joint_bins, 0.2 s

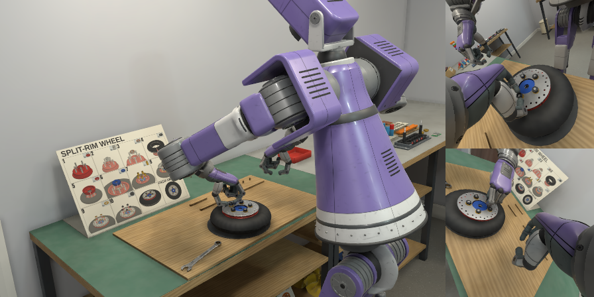R joints 43 68 -61 130 34 -51 38, 356 -176 122, 0 0 -100, 87 50 0, 9, tips 17 30 106, 18 64 108, 6 43 74, -10 40 66. L joints 70 24 -82 71 107 -71 -83, 389 14 66, -13 -3 -99, 49 87 -9, 7, tips 18 -31 107, 18 -61 109, 7 -44 63, -10 -43 56. Torso joints 516. Base. Camera -591 967 709, 69 -65 -31, -70 -71 -5

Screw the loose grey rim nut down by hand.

128 128 128 128 128 128 128 24 128 128 128 128 128 128 128 128 128 128 128 128 122 153 125 170 96 179 218 20 128 128 128 128 127 127 128 128 128 128 128 128 128 128 128 128
